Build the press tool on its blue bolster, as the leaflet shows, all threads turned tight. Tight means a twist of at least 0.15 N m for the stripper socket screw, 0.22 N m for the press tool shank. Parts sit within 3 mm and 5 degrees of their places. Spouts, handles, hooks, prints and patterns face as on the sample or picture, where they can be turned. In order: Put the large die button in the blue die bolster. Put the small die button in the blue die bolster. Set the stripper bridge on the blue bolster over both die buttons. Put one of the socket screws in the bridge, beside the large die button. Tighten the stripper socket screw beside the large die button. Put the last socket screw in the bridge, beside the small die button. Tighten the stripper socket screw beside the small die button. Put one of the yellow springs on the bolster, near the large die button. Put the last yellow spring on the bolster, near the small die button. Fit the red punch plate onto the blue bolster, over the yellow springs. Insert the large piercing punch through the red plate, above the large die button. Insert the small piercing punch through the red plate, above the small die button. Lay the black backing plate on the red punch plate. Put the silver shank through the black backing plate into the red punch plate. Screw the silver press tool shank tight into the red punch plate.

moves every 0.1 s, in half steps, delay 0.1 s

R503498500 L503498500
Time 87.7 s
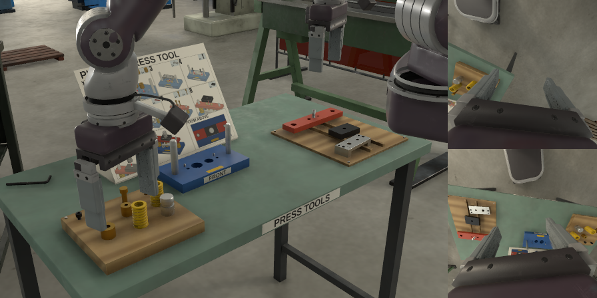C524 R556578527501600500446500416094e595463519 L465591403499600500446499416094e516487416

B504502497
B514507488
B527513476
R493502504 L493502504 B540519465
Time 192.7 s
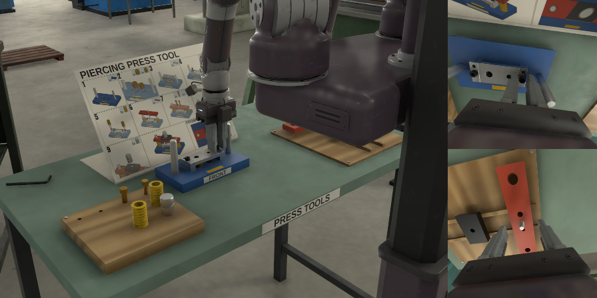C524 R568641625499600499438500579064e578523591 L494641562499600500569500572020e505526525

L499498497500390500500
L501498498500390500500
L501498498502390501500
L499498497502390501500
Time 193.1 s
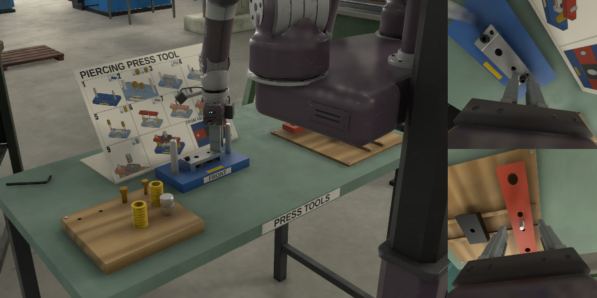C524 R568641625499600499438500579064e578523591 L494641562500600500495500600020e505525525

L499498497500390500500
L499498497500390500500
L499498497500390500500
L501498498500392500500
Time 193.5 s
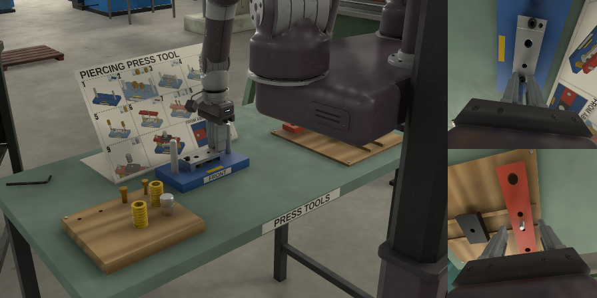C524 R568641625499600499438500579064e578523591 L494641562500600500424499565020e505525525

L501498498500390500500
L500498496500390500500
L500498496500390500500
L499498497500392500500
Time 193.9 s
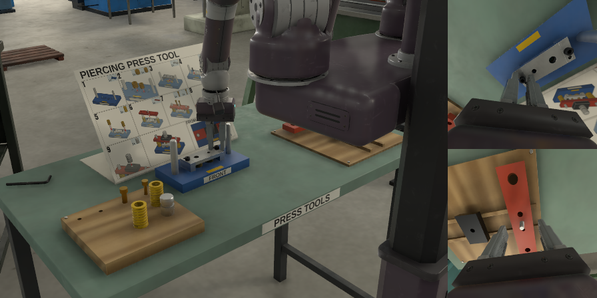C524 R568641625499600499438500579064e578523591 L494641562500600500401500489020e505525525

L499498497500392500500
L499498497500390500500
L501498498500390500500
L501498498500392500500
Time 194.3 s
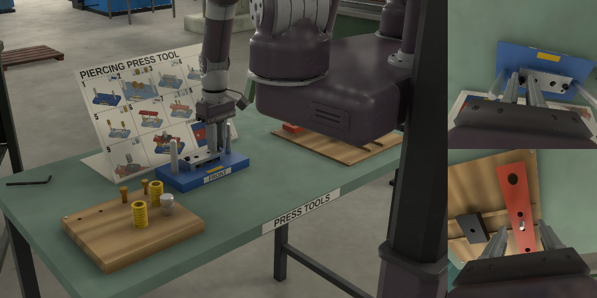C524 R568641625499600499438500579064e578523591 L494641562500600500439500421020e505525525

L499498497502390501500
L499498497501390503500
L499498497500390500500
L501498498500390500500
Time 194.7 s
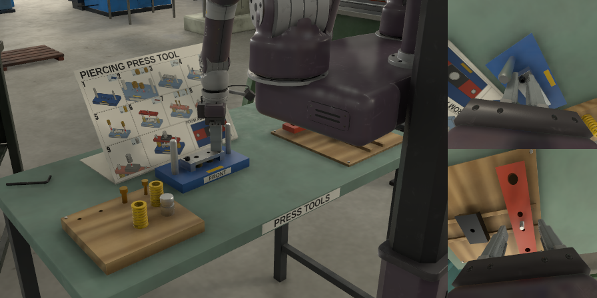C524 R568641625499600499438500579064e578523591 L494641562499600500516500401020e505525525

L499498497500392500500
L499498497502390501500
L500498496502390501500
L502498497500392500500
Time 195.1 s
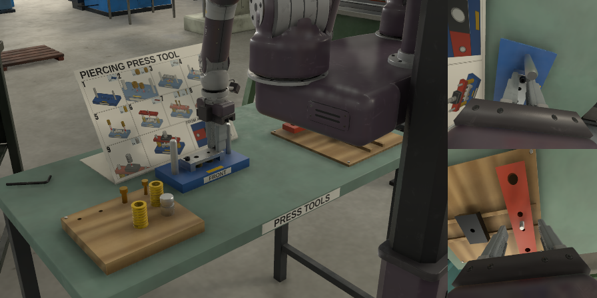C524 R568641625499600499438500579064e578523591 L494641562500600500583500444020e505525525

L501498498500398500500
L499500497500436500500
L499500497500476500500
hold
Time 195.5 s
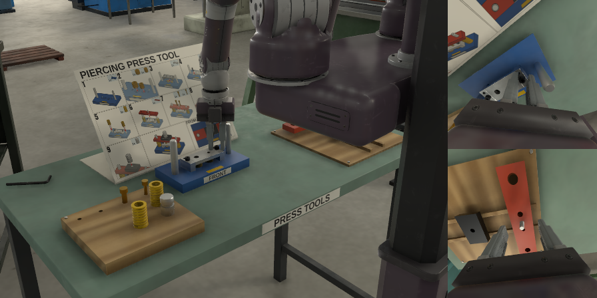C524 R568641625499600499438500579064e578523591 L494641562500600500600500499020e505526525

L501498498500502500480
hold
hold
hold
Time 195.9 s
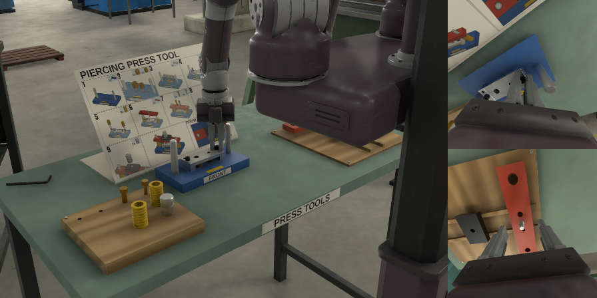C524 R568641625499600499438500579064e578523591 L494641562500600500600500499011e505526525

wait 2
L499498497500544500500
L499498497500590500500
L499498497500608500500
L499498497500608500500
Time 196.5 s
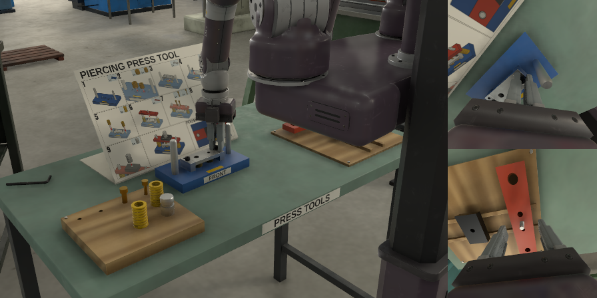C524 R568641625499600499438500579064e578523591 L494641562500600500591500458011e505526525

L501498498501610498500
L501498498501610498500
L501498498501610498500
L501498498500610500500
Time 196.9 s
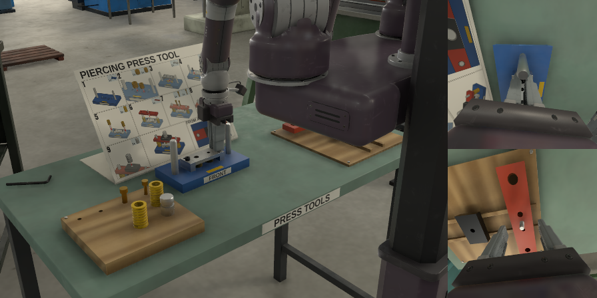C524 R568641625499600499438500579064e578523591 L494641562500600500532500405011e505526525

L501498498500610500500
L499498497500610500500
L499498497500610500500
L499498497498608499500
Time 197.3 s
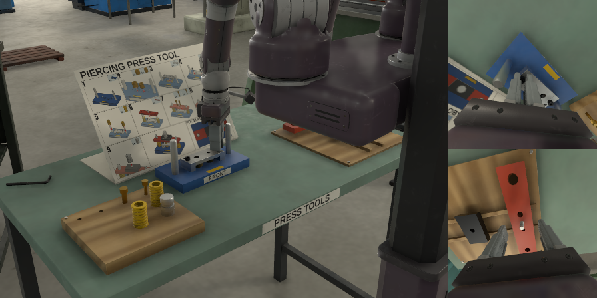C524 R568641625499600499438500579064e578523591 L494641562499600500453500412011e505526525

L501498498498608499500
L501498498501610498500
L501498498501612498500
L499498497500610500500
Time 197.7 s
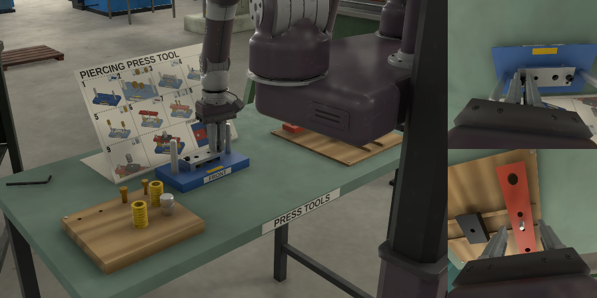C524 R568641625499600499438500579064e578523591 L494641562500600500404500473012e505526525

L499498497500608500500
L499498497500608500500
L499498497500610500500
L499498497500610500500
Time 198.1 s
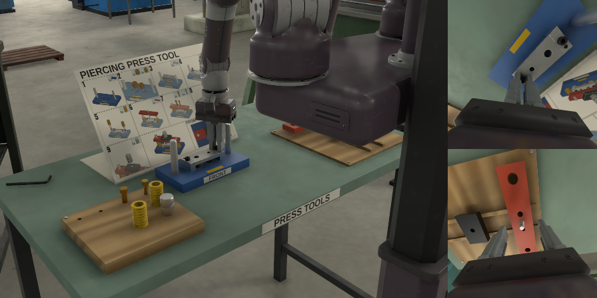C524 R568641625499600499438500579064e578523591 L494641562500600500414500551011e505526525

L499498497500610500500
L499498497500610500500
L499498497500610500500
L499498497500608500500
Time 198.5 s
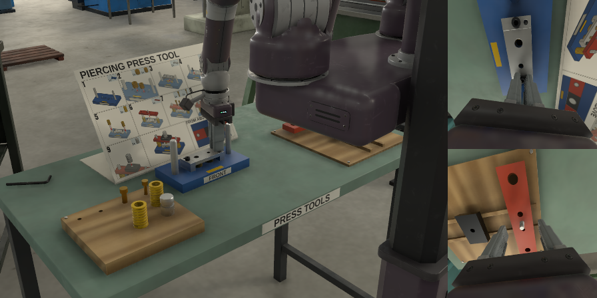C524 R568641625499600499438500579064e578523591 L494641562499600500479500598011e505526525

L499498497500610500500
L499498497498610499500
L499498497498610499500
L499498497501602498510
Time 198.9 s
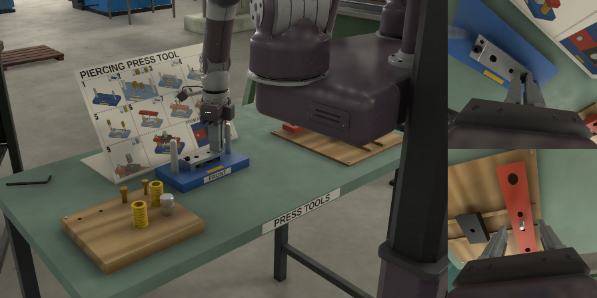C524 R568641625499600499438500579064e578523591 L494641562500600500556500583012e505526525

L499498497501564498508
L500498496500524500500
hold
L501498498500492500500
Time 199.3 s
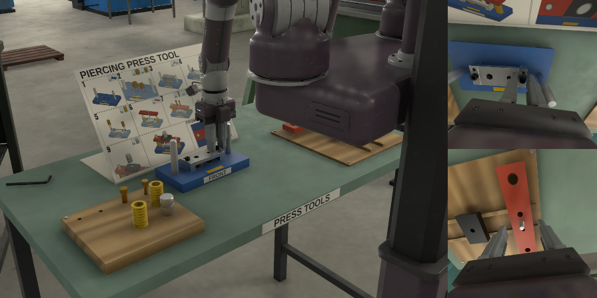C524 R568641625499600499438500579064e578523591 L494641562500600500584500555022e505526525

L501498498500454500500
L499498497502412501500
L499498497502394501500
L499498497500390500500
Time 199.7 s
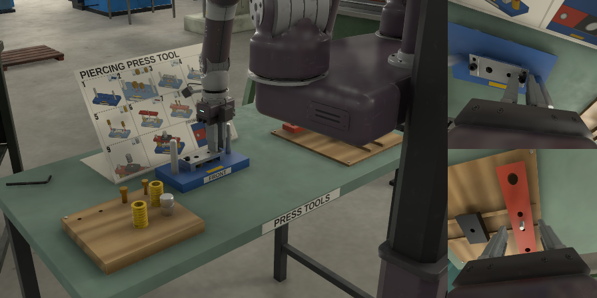C524 R568641625499600499438500579064e578523591 L494641562500600500553500585020e505526525

L502498497500390500500
L501498498500390500500
L499498497500390500500
L499500497500390500500
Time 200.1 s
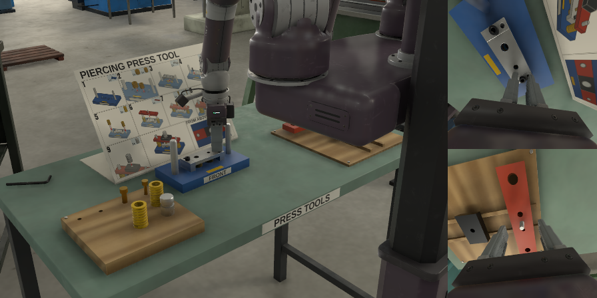C524 R568641625499600499438500579064e578523591 L494641563500600500475500597020e505526525

L499500497500392500500
L499498497500392500500
L499496497499390502500
L502498497499390502500
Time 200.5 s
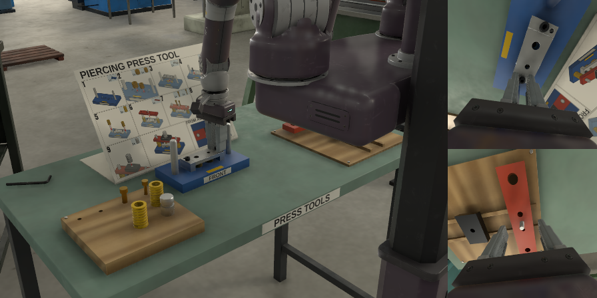C524 R568641625499600499438500579064e578523591 L494641562500600500413500549020e505526525

L502498497500390500500
L499498497500390500500
L499498497500390500500
L499498497502392501500
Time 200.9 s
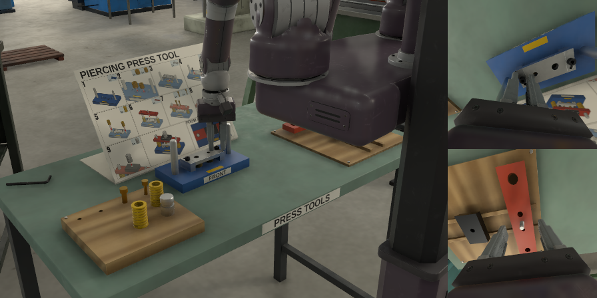C524 R568641625499600499438500579064e578523591 L494641562500600500405500470020e505526525

L499498497502390501500
L501498498500392500500
L501498498500392500500
L499498497500392500500
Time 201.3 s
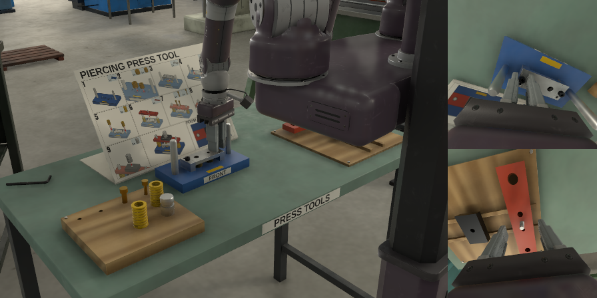C524 R568641625499600499438500579064e578523591 L494641562500600500456500410020e505526525

L499498497502390501500
L499498497502390501500
L502498497500390500500
L500498496500390500500
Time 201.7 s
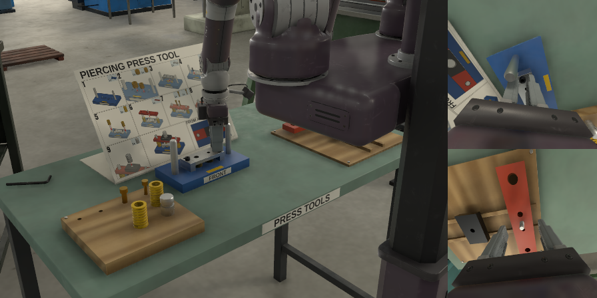C524 R568641625499600499438500579064e578523591 L494641562500600500535500406020e505526525

L499498497500390500500
L499498497500390500500
L501500498502390501500
L501500498501398503500
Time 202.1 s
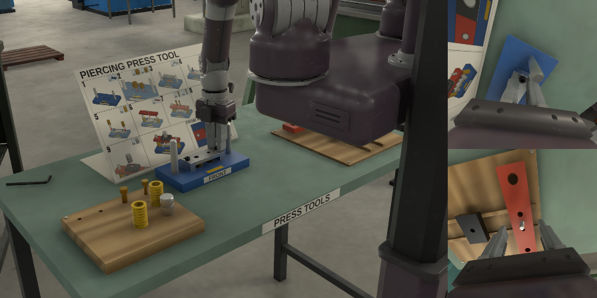C524 R568641625499600499438500579064e578523591 L494641562500600500592500461020e505526525

L499498497500436500500
L499498497500476500500
hold
L501498498500500500480
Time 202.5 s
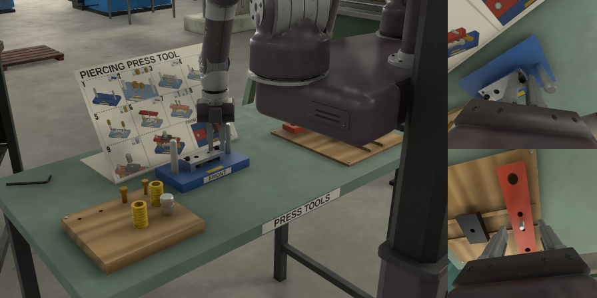C524 R568641625499600499438500579064e578523591 L494641562500600500600500500020e505526525

hold
hold
hold
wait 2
L499498497500544500500
